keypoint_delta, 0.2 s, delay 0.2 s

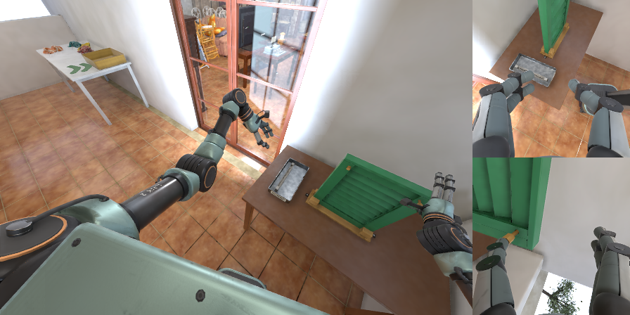R 700 513 264, 67 24 70, -4 -93 35, 126, tips 0 -78 144, 12 74 146, -12 73 147. L 144 495 522, 64 75 -14, -25 4 -97, 54, tips 0 36 145, 12 -35 146, -12 -35 146. Base. Head 17 50. Camera 981, 0 76 65, 100 0 0

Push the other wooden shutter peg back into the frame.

R514501516502484513494495498t500525508i500500500m500501500 L501501502498500495500500503t500500500i500500500m500500500 B500500500
